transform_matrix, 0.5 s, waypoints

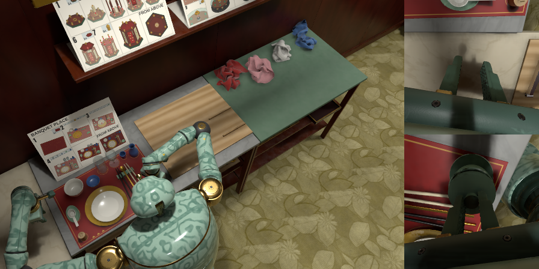R 374 -101 86, 1 2 -100, -90 -44 -1, 20. L 472 391 194, -1 0 -100, -96 26 1, 29. Base. Camera -292 161 1627, 41 -34 -84, -60 -80 3
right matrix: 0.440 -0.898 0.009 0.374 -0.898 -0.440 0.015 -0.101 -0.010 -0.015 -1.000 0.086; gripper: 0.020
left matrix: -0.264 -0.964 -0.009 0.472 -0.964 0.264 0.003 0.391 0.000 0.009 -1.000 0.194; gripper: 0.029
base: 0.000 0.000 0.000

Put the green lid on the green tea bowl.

right matrix: 0.441 -0.898 0.008 0.374 -0.898 -0.441 0.015 -0.101 -0.010 -0.014 -1.000 0.083; gripper: 0.039
left matrix: -0.265 -0.964 -0.009 0.472 -0.964 0.264 0.003 0.391 0.000 0.009 -1.000 0.194
